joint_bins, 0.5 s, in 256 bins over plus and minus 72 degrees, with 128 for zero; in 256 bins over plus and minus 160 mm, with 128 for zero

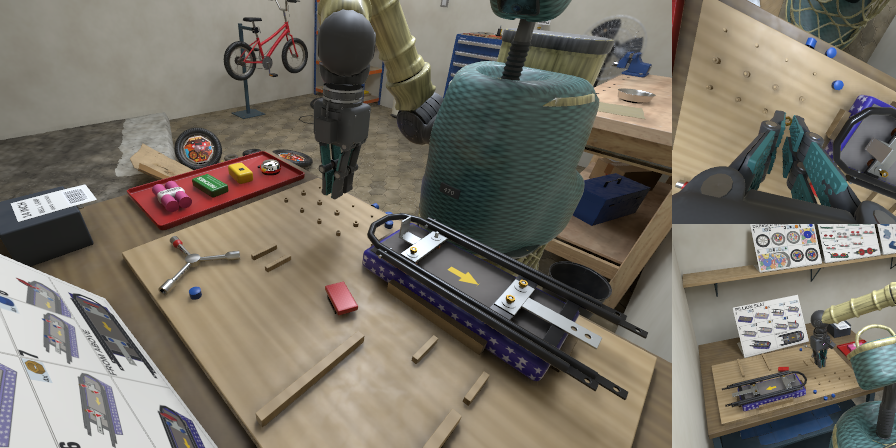R joints 154 16 43 111 -33 -63 41, 600 -2 115, 0 0 -100, -21 98 -1, 9. Torso joints 404. Camera 978 428 415, -55 -62 -56, -77 64 5

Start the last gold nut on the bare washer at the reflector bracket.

126 114 141 118 136 124 129 17 128
